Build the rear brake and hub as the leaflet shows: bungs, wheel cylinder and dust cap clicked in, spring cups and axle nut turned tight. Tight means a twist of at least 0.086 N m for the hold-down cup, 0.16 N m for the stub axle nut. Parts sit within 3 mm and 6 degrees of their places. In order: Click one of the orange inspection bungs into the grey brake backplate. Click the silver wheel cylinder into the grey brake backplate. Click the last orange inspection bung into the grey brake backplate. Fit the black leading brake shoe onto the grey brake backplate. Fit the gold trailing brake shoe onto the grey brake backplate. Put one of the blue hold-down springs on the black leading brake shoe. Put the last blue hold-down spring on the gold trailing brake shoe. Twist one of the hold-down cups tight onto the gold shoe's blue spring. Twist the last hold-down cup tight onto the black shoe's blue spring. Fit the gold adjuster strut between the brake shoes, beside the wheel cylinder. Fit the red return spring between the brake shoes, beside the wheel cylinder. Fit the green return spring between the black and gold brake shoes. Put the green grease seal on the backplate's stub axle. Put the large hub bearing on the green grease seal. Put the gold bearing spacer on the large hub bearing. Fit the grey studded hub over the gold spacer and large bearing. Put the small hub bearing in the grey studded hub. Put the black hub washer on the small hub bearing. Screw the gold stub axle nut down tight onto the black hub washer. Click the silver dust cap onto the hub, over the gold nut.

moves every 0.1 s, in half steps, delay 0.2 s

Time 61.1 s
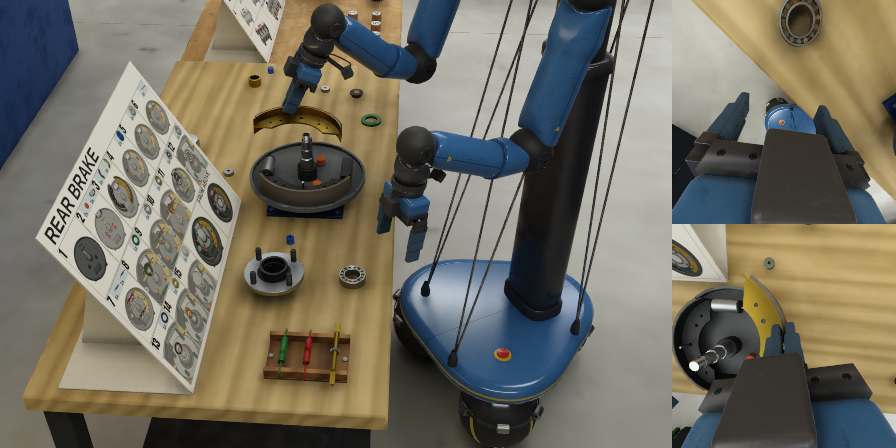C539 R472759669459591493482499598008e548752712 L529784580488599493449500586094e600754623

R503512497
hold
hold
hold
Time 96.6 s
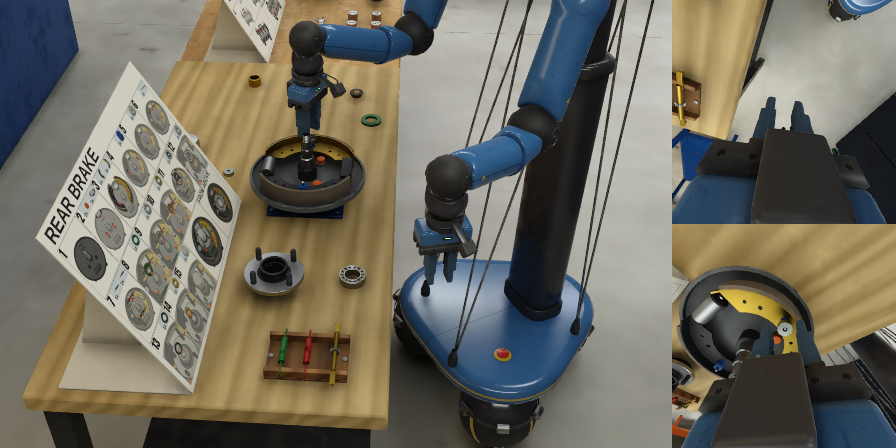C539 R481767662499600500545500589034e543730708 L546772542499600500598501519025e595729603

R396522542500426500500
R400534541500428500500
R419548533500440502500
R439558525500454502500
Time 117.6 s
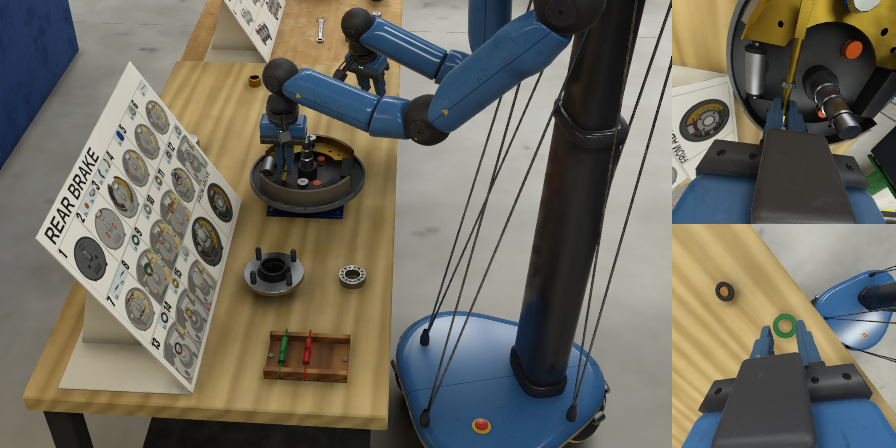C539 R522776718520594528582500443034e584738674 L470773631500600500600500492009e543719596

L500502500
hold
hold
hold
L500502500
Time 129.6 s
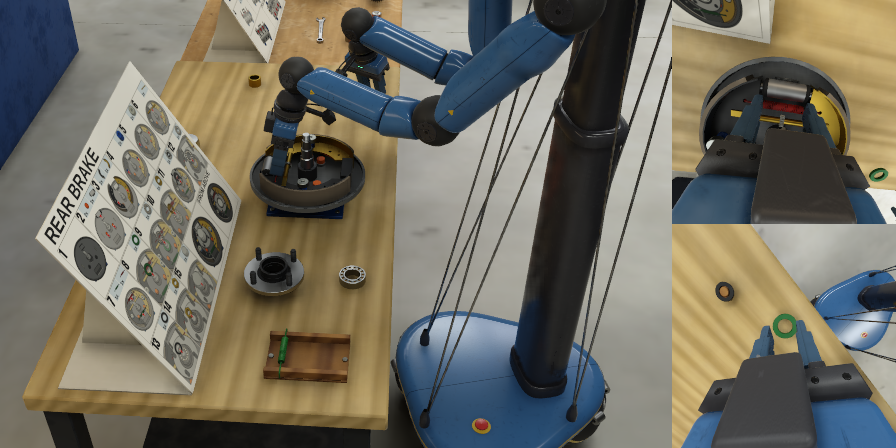C539 R522776718519594528582500443034e584738674 L466776640478598502508500600059e547721599

hold
L500500500500500500500
hold
L502498500
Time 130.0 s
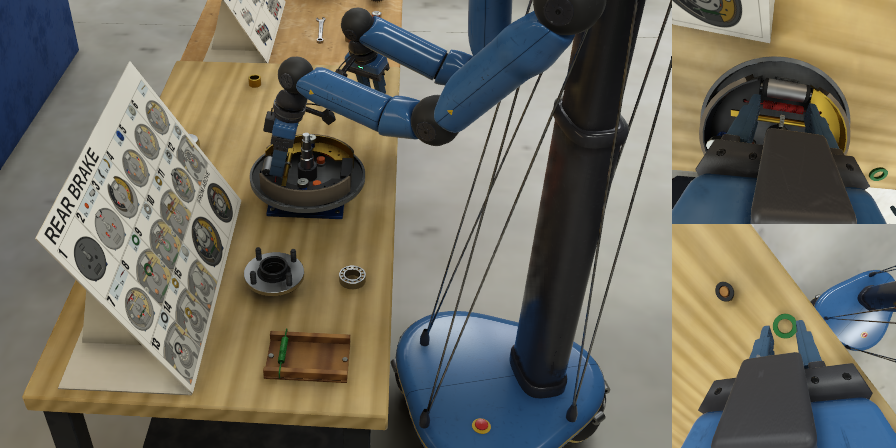C539 R522776718520594528582500443034e584738674 L466776640479598502508500600069e547721599

hold
hold
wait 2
L500478500
L499456494
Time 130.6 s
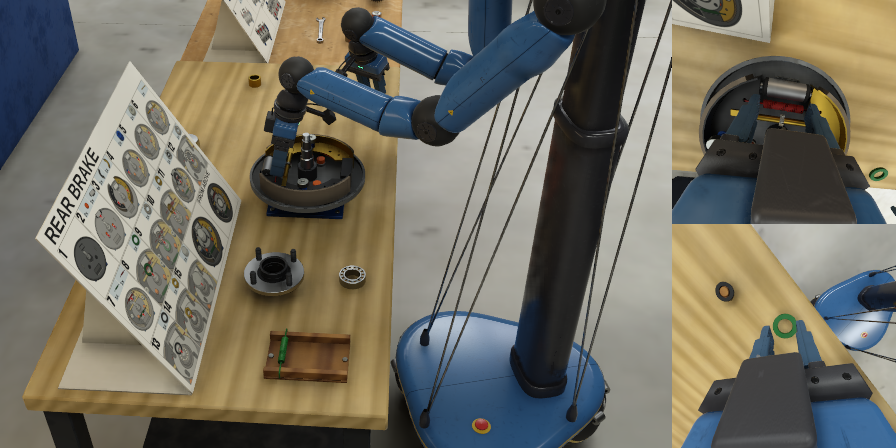C539 R522776718520594528582500443034e584738674 L466776640479598502508500600066e547721599

L503456462500500498500
L505470423499500496500
L506486391499500494500
L506498372499500494500
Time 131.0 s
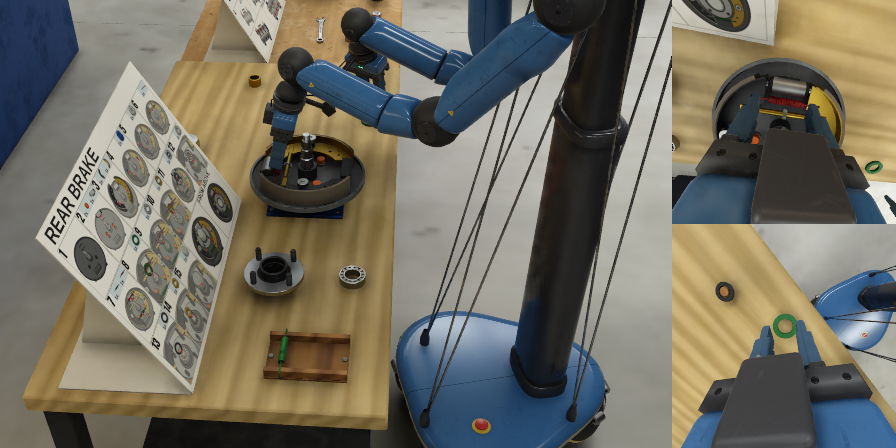C539 R522776718520594528582500443034e584738674 L466769637479598502508500600066e547722597

L508504366499500494500
L508506366499498494500
L510510367497498493500
L507514368497500493500
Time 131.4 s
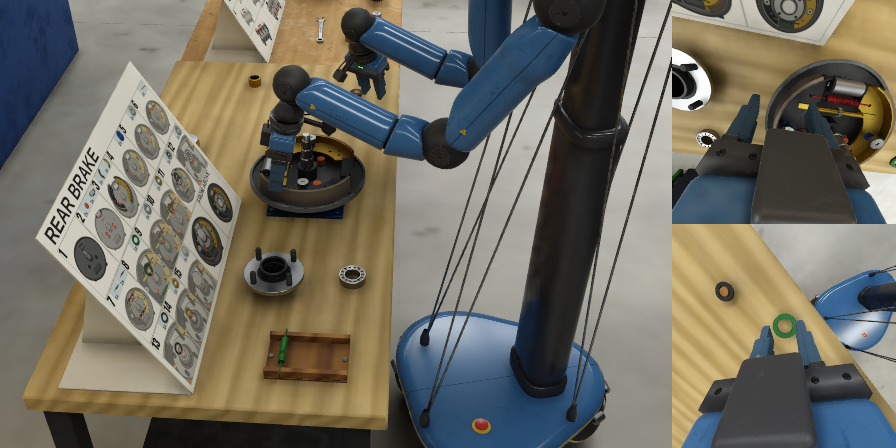C539 R522776718520594528582500443034e584738674 L467767611483599502509499600066e551727586

L507516368497500493500
L507516368499500494500
L508518366499500494500
L508518366497498493500
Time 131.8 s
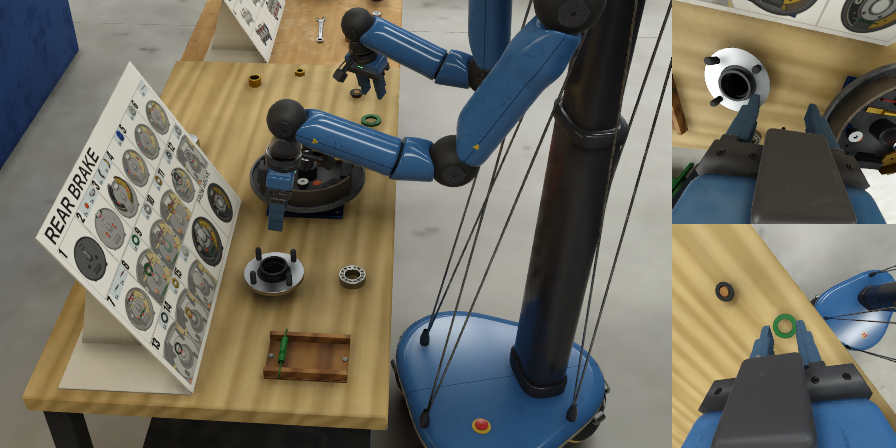C539 R522776718520594528582500443034e584738674 L469770582488599501508500600066e554729575

L507516368497498493500
L507516370497500493500
L507518370497500493500
L508518375497500493500
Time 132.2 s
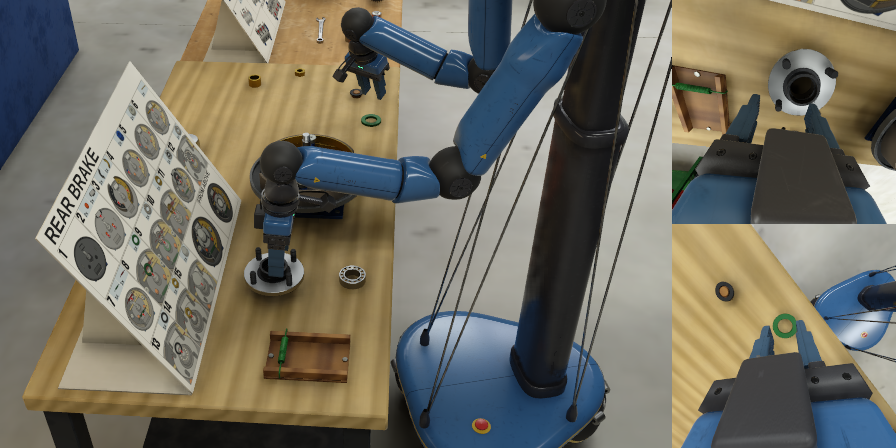C539 R522776718520594528582500443034e584738674 L471774553493600501508499600066e552728565

L507516389
L505516407498498498500
L503520431499498496500
L502520455
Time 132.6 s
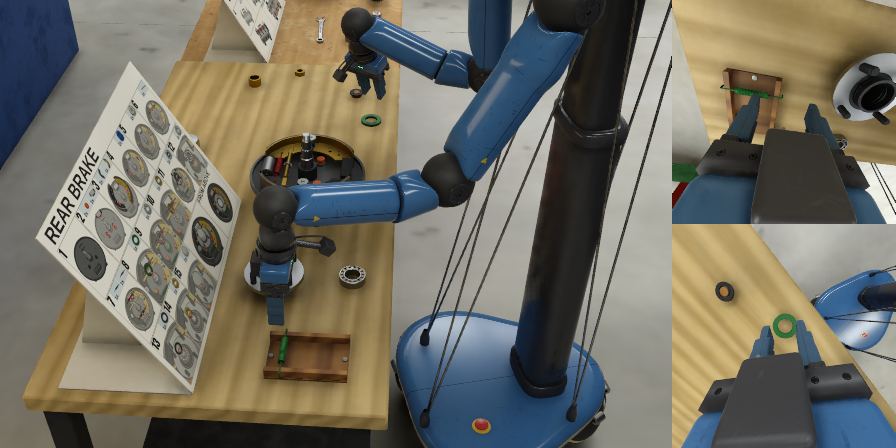C539 R522776718520594528582500443034e584738674 L472778526498600501508500600066e548724555

L501516478
L499512494
hold
L500500500
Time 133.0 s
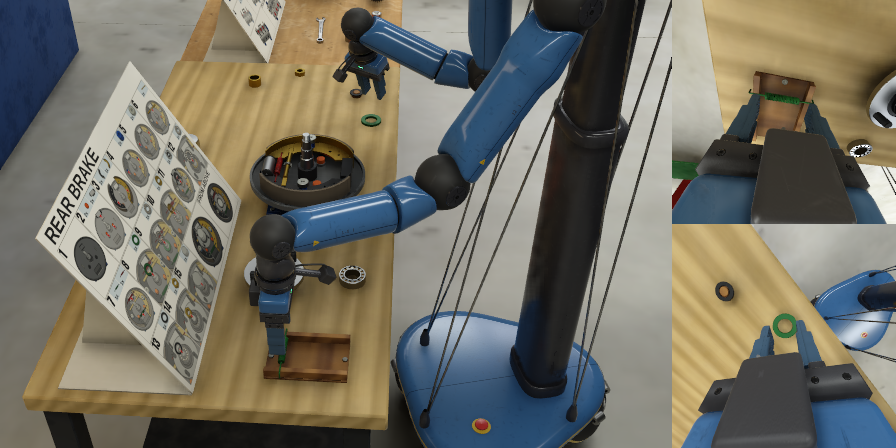C539 R522776718520594528582500443034e584738674 L473782515500600501507499600066e545721549

hold
hold
L500520500500496500508
L500538502500492500500
L500532502
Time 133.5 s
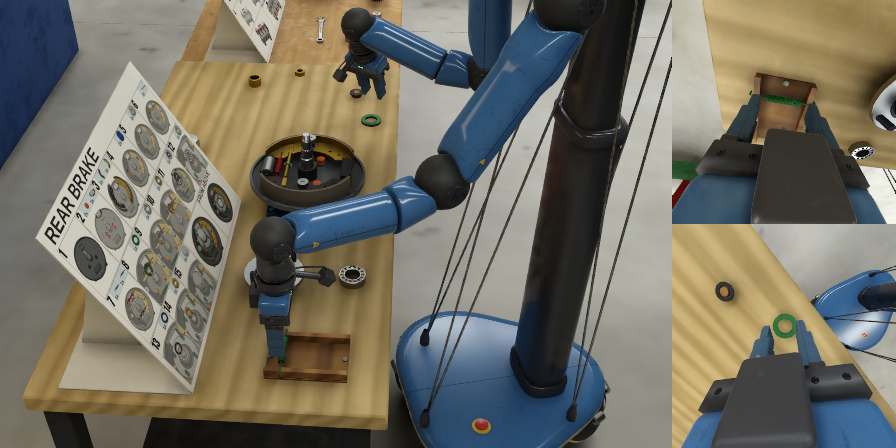C539 R522776718520594528582500443034e584738674 L473783514500600500507500600066e545721549

L498516500
hold
hold
L502500500
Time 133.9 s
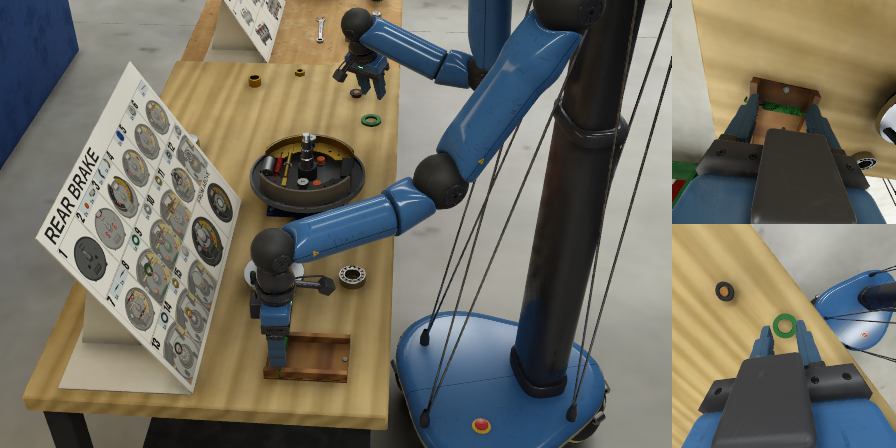C539 R522776718520594528582500443034e584738674 L472789514500600500504500600074e544721549

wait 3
L500500500500500500460
L500500500500500500460
L500498500500500500460
hold
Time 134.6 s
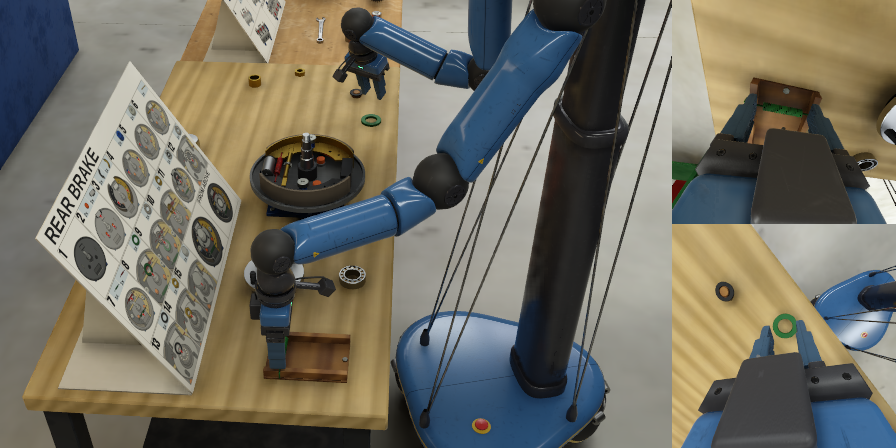C539 R522776718520594528582500443034e584738674 L472790514500600500504500600074e544721549

L500500500500500500460
L500500500500500500490
L500500500500500500490
L500500500500500500490
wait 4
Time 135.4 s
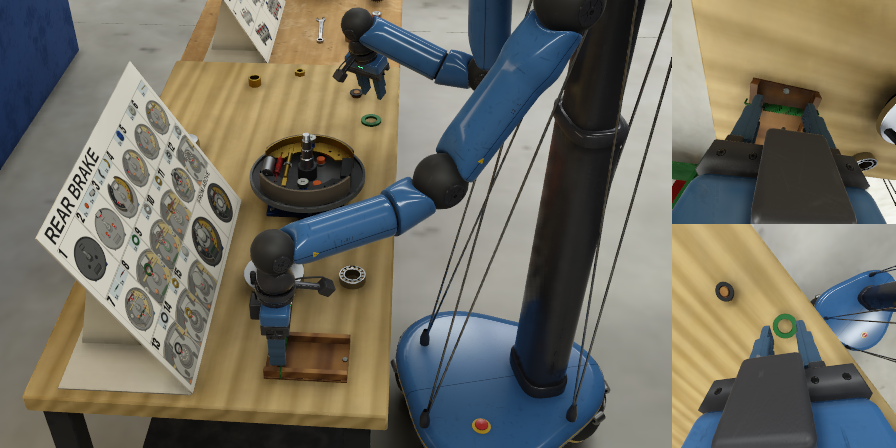C539 R522776718520594528582500443034e584738674 L472789514500600500504500600059e544720549

hold
L502476500
L503454507
L508444539
L515442577
L521446605
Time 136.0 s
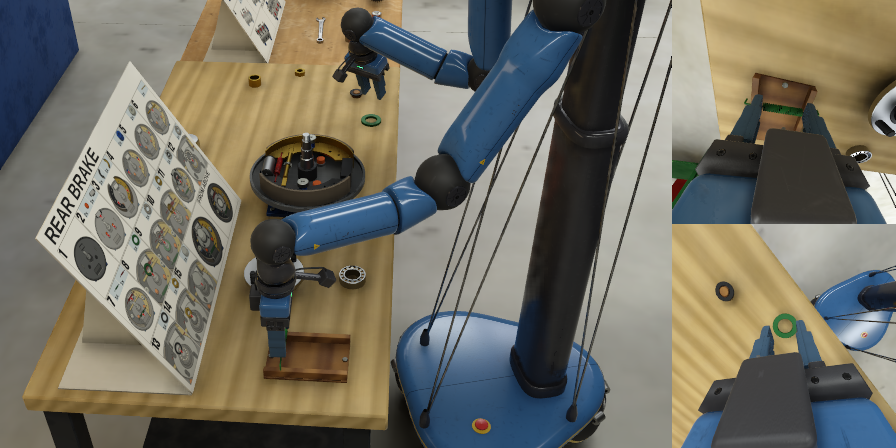C539 R522776718520594528582500443034e584738674 L473783516499600500503500600059e545721549

L524454622
L526466631500502498500
L527478633
R500500500 L526484631
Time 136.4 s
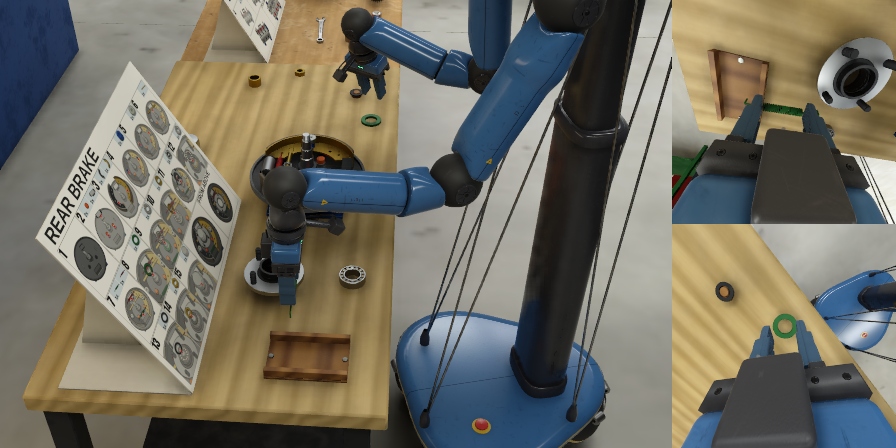C539 R522776718520594528582500443034e584738674 L477772539499600499504501600059e552728559

L525484633502502500500
L527482635502502502500
L525482633503502507500
L525482635504500509500
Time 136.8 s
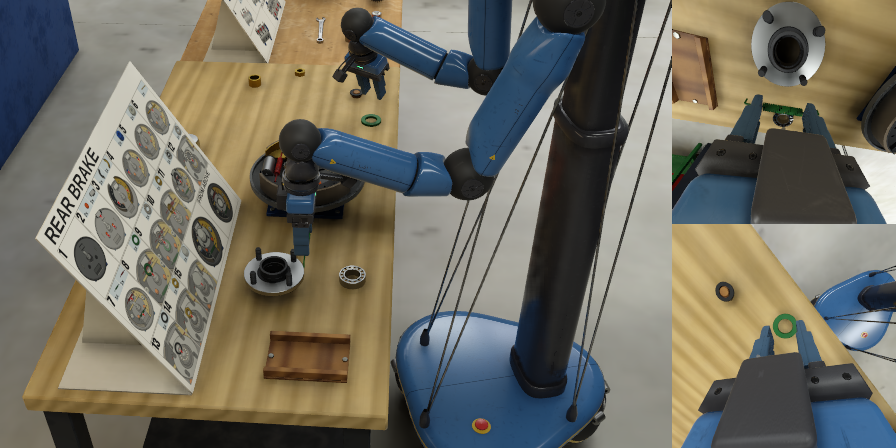C539 R522776718520594528582500443034e584738674 L483768568499600499505501600059e559732570

L525484635505500507500
L525490635503502503500
L525498635502502498500
L525500635503502497500
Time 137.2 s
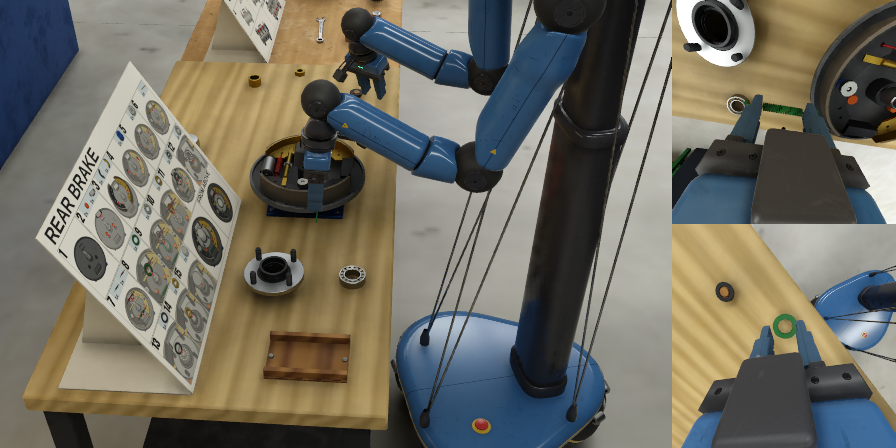C539 R522776718520594528582500443034e584738674 L489764597493600501506500600059e565734578

L526500631501502494500
L525502616499500494500
L521506597499500494500
L514520565499502496500
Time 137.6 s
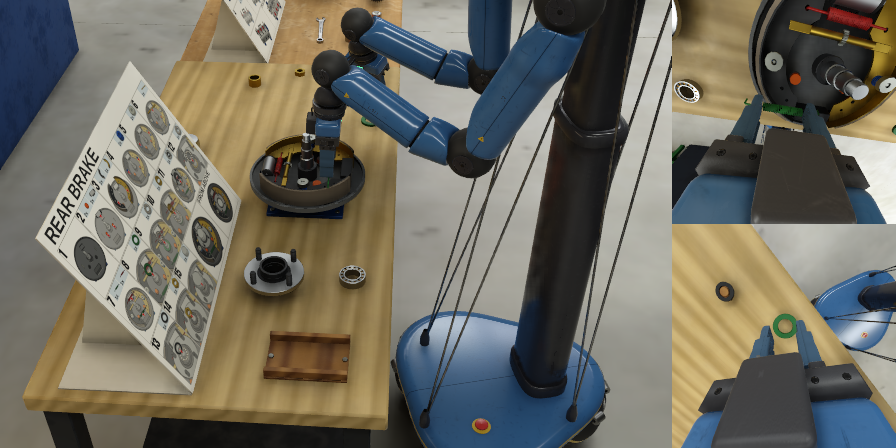C539 R522776718520594528582500443034e584738674 L494764626497600501507499600059e563732587

L508530537
L503526515500500498500
L501516504
L500508500
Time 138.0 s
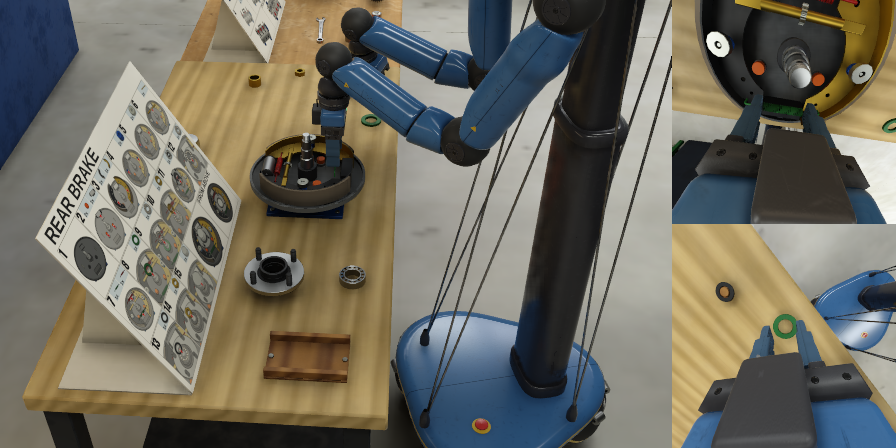C539 R522776718520594528582500443034e584738674 L497769638499600500508500600059e561730594

L500502500
hold
hold
hold
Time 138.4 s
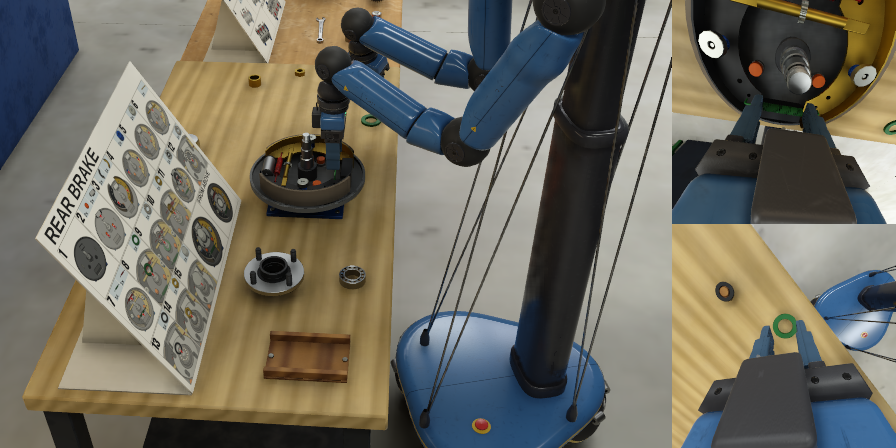C539 R522776718520594528582500443034e584738674 L497771638500600500507500600059e561730594

hold
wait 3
L500506500
L500512500500502500500
L500516500
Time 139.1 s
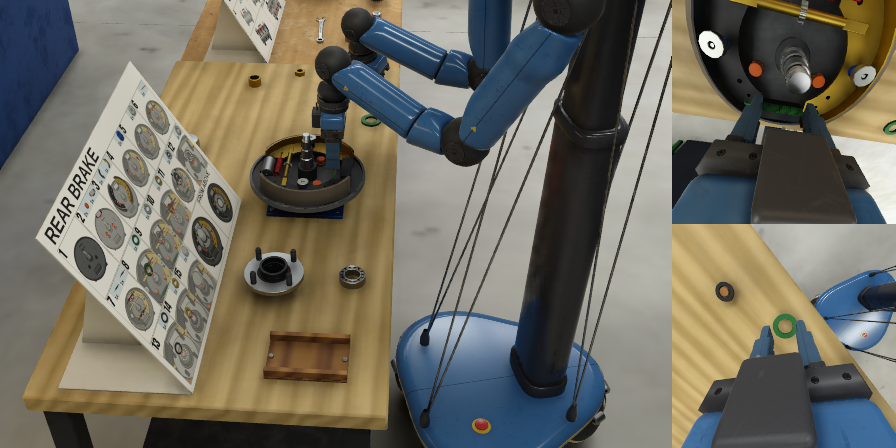C539 R522776718520594528582500443034e584738674 L497771638500600500507500600059e561730594

L500516498
L502510498
hold
hold
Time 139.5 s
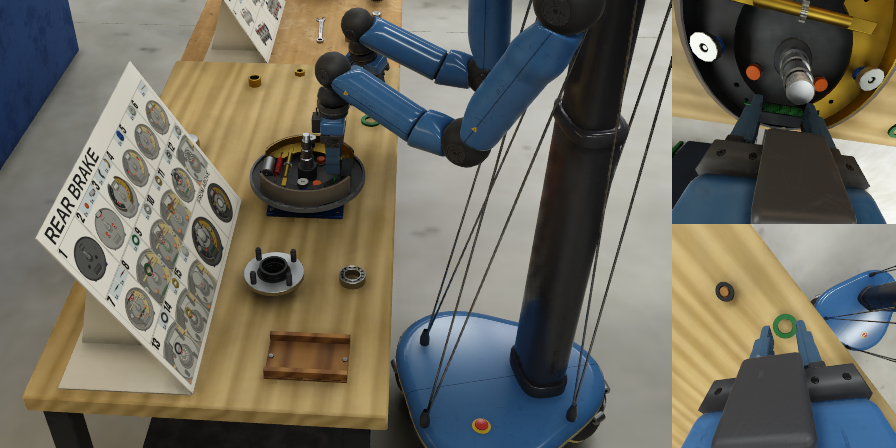C539 R522776718520594528582500443034e584738674 L497774638500600500508500600059e562730594

L500500500
hold
L500502500
L500504500
L500508500
L500510500
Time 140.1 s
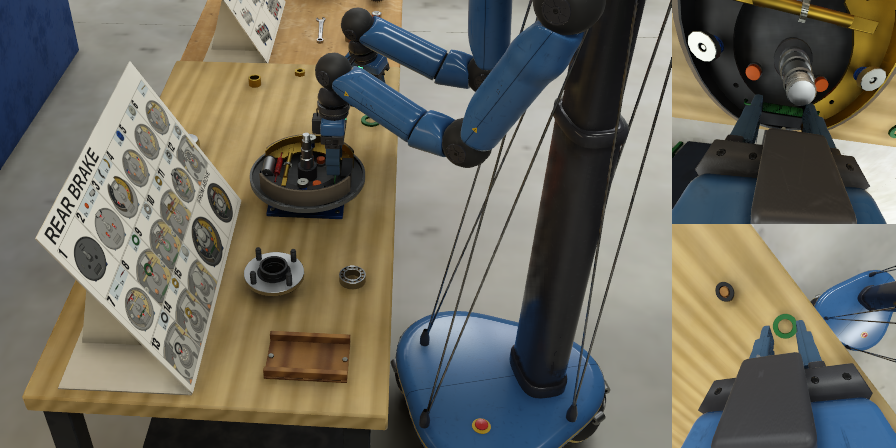C539 R522776718520594528582500443034e584738674 L497774638500600500508500600059e562730594

L500508500
hold
hold
L500502500500500500510
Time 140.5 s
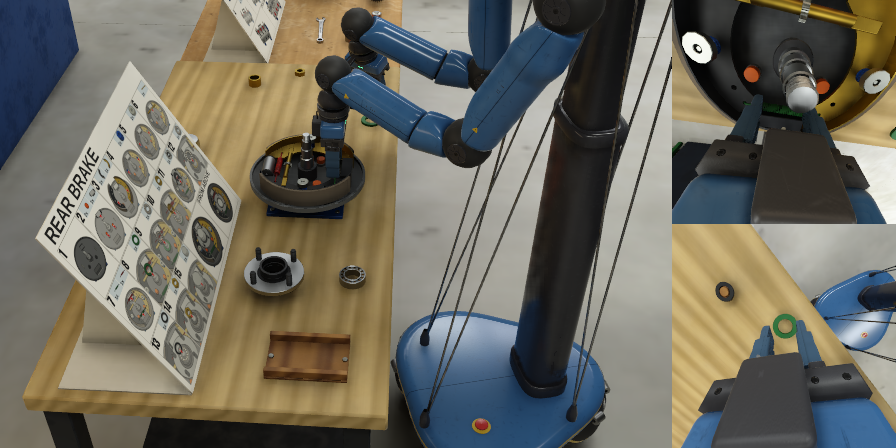C539 R522776718520594528582500443034e584738674 L497776638500600500508500600059e562730593

L500500500500500500507
hold
hold
hold
hold
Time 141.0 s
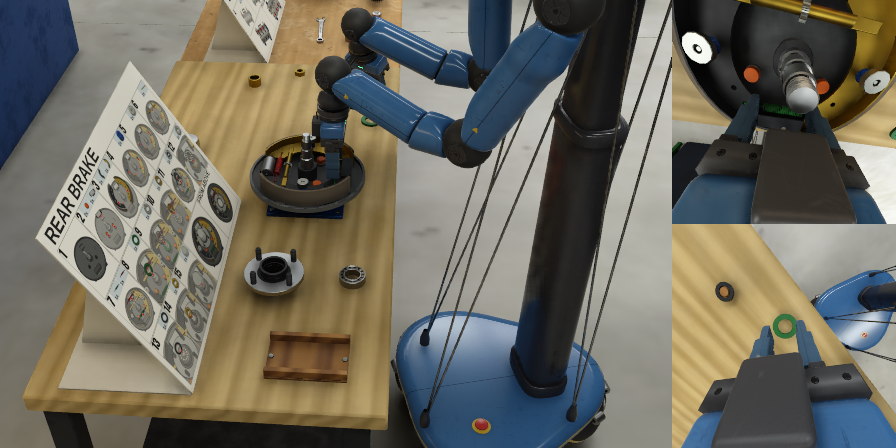C539 R522776718520594528582500443034e584738674 L497776638500600500508500600066e562730593

hold
R497522503500500500531 L500484500
R494544507 L501470494
R495548505 L505464470500500502500
R498540502500498502500 L508466438499500504500
R500528500 L511478406501500506500
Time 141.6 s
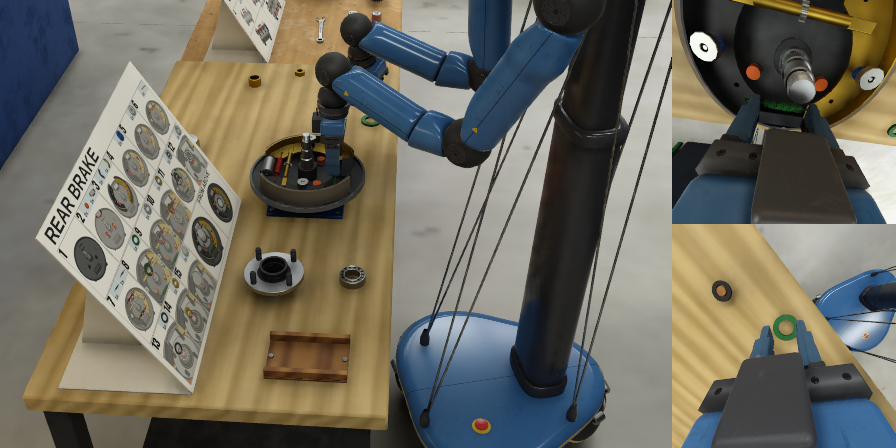C539 R522781719520594528582500443034e584738674 L497773638500600500508500600066e562730593

R500514498 L514492382500500508500
R500506498 L517502373500500508500
L515506372500500508500
L514510374500500508500
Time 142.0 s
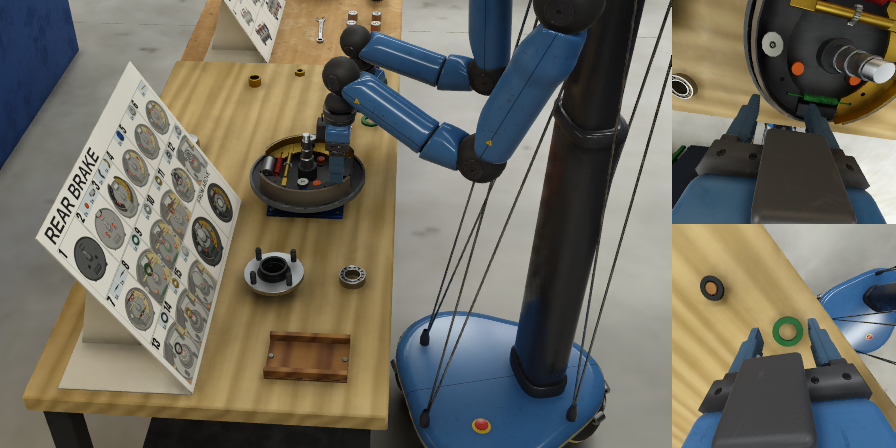C539 R521787719519594528583500444065e584738674 L499768619495600501508499600066e570735584

L514514376498498510500
L513514380498498510500
L513514388498500508500
L511514404499500506500
